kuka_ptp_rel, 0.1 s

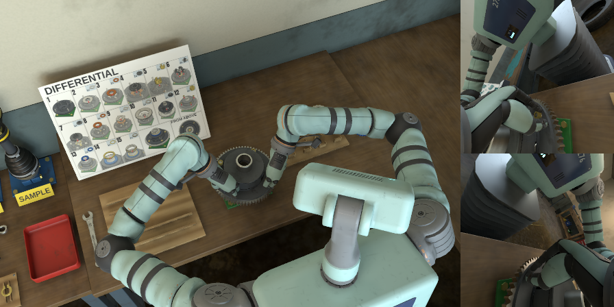R joints 78 47 -55 109 135 -89 -39, 411 -30 95, 13 12 -98, -71 71 0, 2, tips 13 28 105, 14 47 105, 5 37 63. L joints 67 50 -40 108 142 -106 -38, 426 90 96, 12 -12 -99, 72 70 0, 5, tips 12 -30 105, 13 -59 107, 5 -36 62. Torso joints 167. Base. Camera -85 269 1180, 49 -18 -85, -37 -93 -1

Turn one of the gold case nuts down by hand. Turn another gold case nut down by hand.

R: PTP_REL {A1 -0.29, A2 0.47, A3 0.07, A4 1.07, A5 -0.29, A6 0.36, A7 0.34}
R: GRIP(0.0)
L: PTP_REL {A1 -0.11, A2 -0.49, A3 -0.17, A4 2.13, A5 -1.14, A6 1.03, A7 1.73}
L: GRIP(0.0)
L: SET_index({index_x 0.7, index_y 3.0, index_z -1.6})
